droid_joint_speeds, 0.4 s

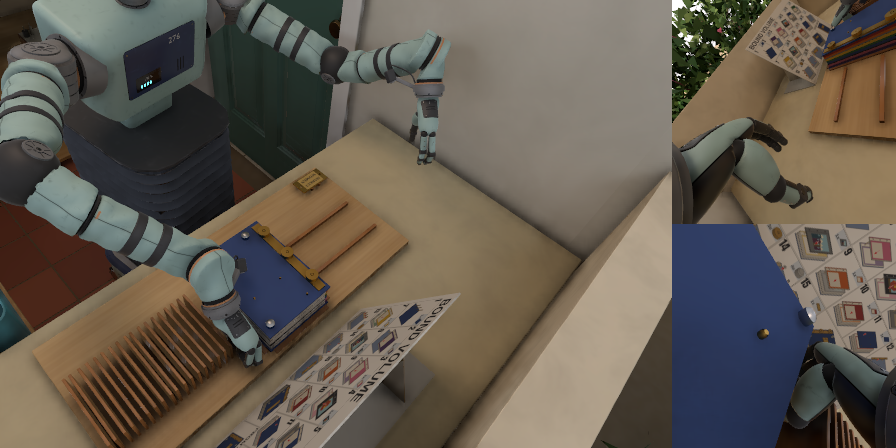R joints 104 62 -119 86 71 -48 89, 644 -325 16, -2 -17 -99, 99 -14 0, 5, tips 14 27 91, 15 52 91, 6 37 63. L joints 70 32 0 70 89 -116 13, 667 228 168, 0 0 -100, -73 68 0, 60, tips 13 -3 104, 18 -76 105, 4 -76 105. Torso joints 181. Base. Camera 913 -549 858, -30 55 -78, 81 58 10

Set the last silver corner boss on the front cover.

[0.08, 0.06, 0.01, 0.06, 0.09, -0.06, -0.05, 1.00, 0.000, 0.006, -0.002, 0.001, -0.004, -0.001, 0.000, 0.000, -0.011, 0.00, 0.00, 0.00, 0.01, 0.00, 0.00, 0.00, 0.26, 0.000, 0.000, 0.000, 0.000, 0.000, 0.000, 0.000, 0.000, 0.000, 0.000, 0.000, 0.000, 0.000]
